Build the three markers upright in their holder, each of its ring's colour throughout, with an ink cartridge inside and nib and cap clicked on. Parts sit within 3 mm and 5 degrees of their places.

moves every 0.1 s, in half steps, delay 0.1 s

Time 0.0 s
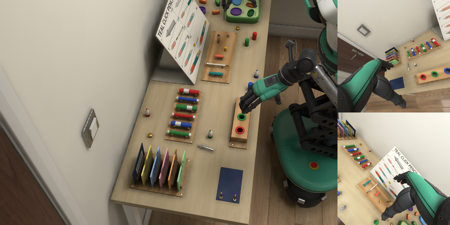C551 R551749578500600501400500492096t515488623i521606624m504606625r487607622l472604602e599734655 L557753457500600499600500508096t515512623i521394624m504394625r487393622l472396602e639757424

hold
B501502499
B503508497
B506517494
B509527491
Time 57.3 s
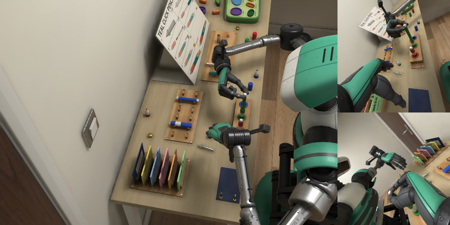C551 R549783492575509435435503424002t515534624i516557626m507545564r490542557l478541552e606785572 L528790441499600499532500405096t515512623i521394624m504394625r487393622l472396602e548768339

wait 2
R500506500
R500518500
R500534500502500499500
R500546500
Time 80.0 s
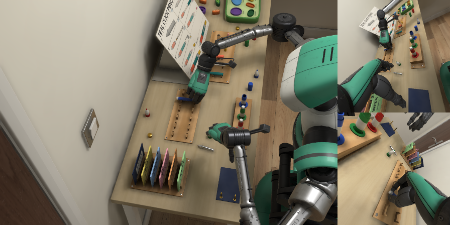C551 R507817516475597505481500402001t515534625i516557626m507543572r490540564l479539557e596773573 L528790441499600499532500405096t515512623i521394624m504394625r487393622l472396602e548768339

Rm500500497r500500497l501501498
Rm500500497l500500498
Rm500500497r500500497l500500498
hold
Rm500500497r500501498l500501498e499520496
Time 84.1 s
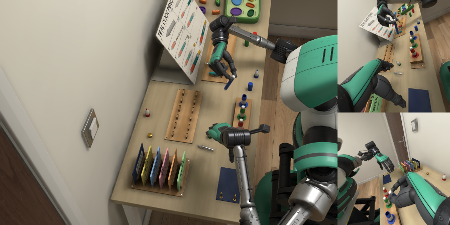C551 R541777510555553436429490431002t515534624i516558626m507545564r490542557l478542552e601799564 L528790441499600499532500405096t515512623i521394624m504394625r487393622l472396602e548768339

R542498494481510470500e564506505
R536504496484510473500i501493498
R528510496488508480500
R520514496492504488500
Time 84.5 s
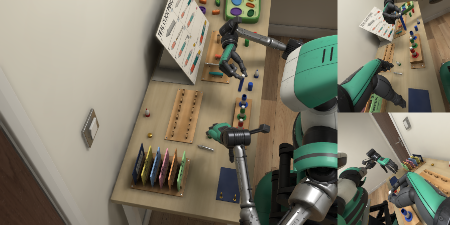C551 R549775508559532426422498437002t515534624i516557625m507545564r490542557l478542552e614801565 L528790441499600499532500405096t515512623i521394624m504394625r487393622l472396602e548768339

R510514499
R502510499498500499500
R500506500
hold
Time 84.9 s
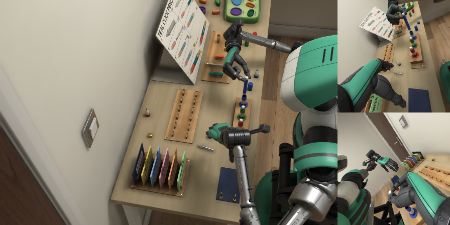C551 R552778508559526423421500439002t515534624i516558626m507544564r490542557l478542552e618803564 L528790441499600499532500405096t515512623i521394624m504394625r487393622l472396602e548768339

hold
hold
R500502500502500499500
R502508499
R502512499502500499500
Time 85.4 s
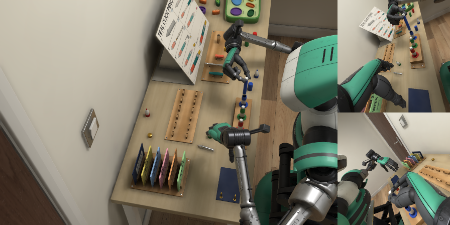C551 R552778508559526423421500439002t515534624i516558626m507544564r490542557l478542552e618803564 L528790441499600499532500405096t515512623i521394624m504394625r487393622l472396602e548768339

R502512499
R500510500
R500512500
R502512499
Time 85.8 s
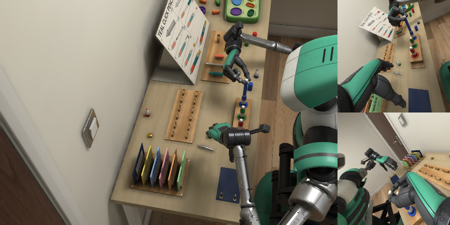C551 R552781508559527424421500439002t515534624i516558626m507544564r490542557l478542552e619803564 L528790441499600499532500405096t515512623i521394624m504394625r487393622l472396602e548768339

R502508499
hold
hold
R500510500
R500522500
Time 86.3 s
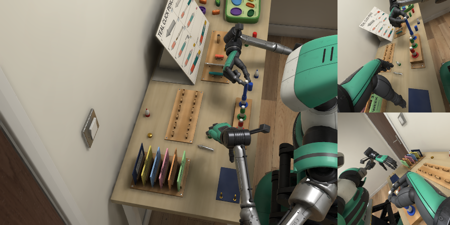C551 R552782508559526424421500439002t515534624i516558626m507544564r490542557l478542552e620804563 L528790441499600499532500405096t515512623i521394624m504394625r487393622l472396602e548768339

R500538500500502500500
R498548501
R498554501
R500554500499500498500
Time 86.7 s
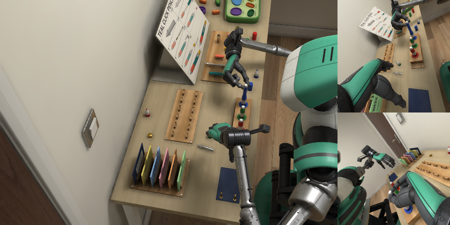C551 R552789508558526423420500440002t515534624i516558626m507544564r490542557l478542552e622806561 L528790441499600499532500405096t515512623i521394624m504394625r487393622l472396602e548768339

R500548500
R500540500
R500526500
R500514500
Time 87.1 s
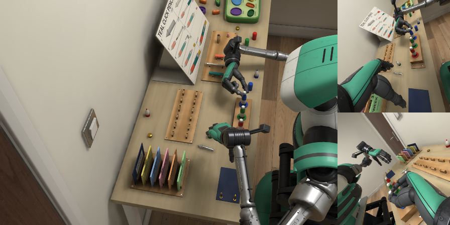C551 R552799508558525423420501440002t515534624i516558626m507544564r490542557l478542552e624809559 L528790441499600499532500405096t515512623i521394624m504394625r487393622l472396602e548768339

hold
R500502500
Rt500509497i502491497
Rt500511496i502490496l501500499
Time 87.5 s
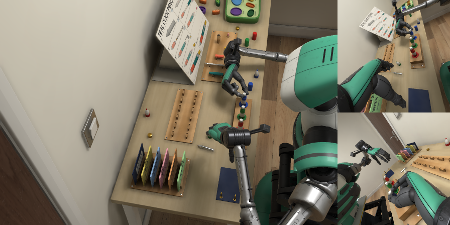C551 R552801508558526423420501440002t516534625i516558626m507544564r490542557l478542552e624809559 L528790441499600499532500405096t515512623i521394624m504394625r487393622l472396602e548768339

Rt500512496i502488496r499501499
Rt500506498i501494498r500500499
R502498499t500500501i499500500r500499500l499500501
Rt500499500i499501500r500500501
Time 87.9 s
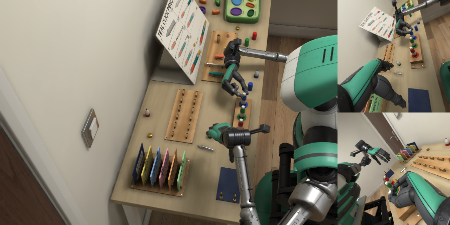C551 R552801508558526423420501440002t516534624i517557626m507544564r490543557l479542551e624809559 L528790441499600499532500405096t515512623i521394624m504394625r487393622l472396602e548768339

R500498500t500498500i499502500
Rt500498500i500502500
Rt500497500i500503500
Rt500495500i500507500m500500502r500500502l501500501
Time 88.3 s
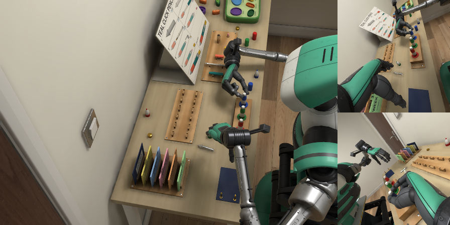C551 R552801508558526423420501440005t516532625i516559626m507544564r490543558l477542553e624809559 L528790441499600499532500405096t515512623i521394624m504394625r487393622l472396602e548768339

Rt499497500i499506500m500500504l502497503
Rm500499504r500497504l501498504
Rm500497505r500499503l500500503
Rm500498504l500500503 Lr500502500
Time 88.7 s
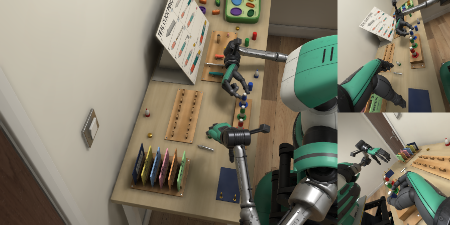C551 R552801508558526423420501440012t515528625i515566626m507544567r490542560l479539555e624809559 L528790441499600499532500405096t515512623i521394624m504394625r487393622l472396602e548768339

Rm499499504r500500502 Li501500500m501500500r500520501l501508504
Rr500500502l500500502 Li502500500r501552487l503537506
Rr500500502l500500501 Lm502500500r502563458l507561486
Rm500501502r500500502l501500501 Li502500500r502543447l506555457
